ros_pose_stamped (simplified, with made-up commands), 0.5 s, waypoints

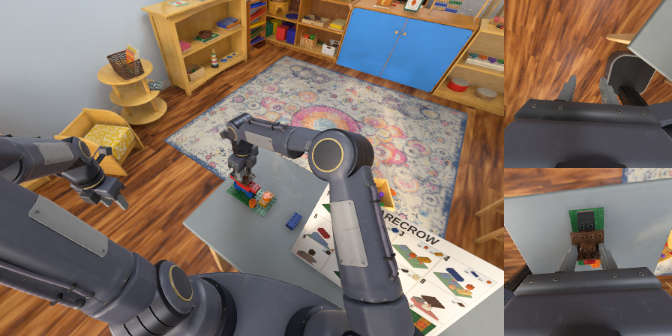R 513 141 128, 0 -1 -100, 90 -43 0, 41. L 278 487 187, 0 0 -100, 1 -100 0, 45. Base. Camera 47 17 767, 61 12 -78, 20 -98 0
right_pose: {position: {x: 0.5128, y: 0.1411, z: 0.1279}, orientation: {x: 0.846, y: 0.532, z: 0.000, w: 0.003}}
right_gripper: {position: 0.0413}
left_pose: {position: {x: 0.2780, y: 0.4874, z: 0.1868}, orientation: {x: 1.000, y: 0.007, z: 0.000, w: 0.002}}
left_gripper: {position: 0.0445}
base: {forward: 0.0000, left: 0.0000, turn_left: 0.000}

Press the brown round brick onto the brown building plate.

right_pose: {position: {x: 0.5077, y: 0.1027, z: 0.1938}, orientation: {x: 0.846, y: 0.532, z: 0.000, w: 0.003}}
right_gripper: {position: 0.0703}
left_pose: {position: {x: 0.2781, y: 0.4873, z: 0.1867}, orientation: {x: 1.000, y: 0.007, z: 0.000, w: 0.001}}
base: {forward: 0.0000, left: 0.0001, turn_left: 0.000}
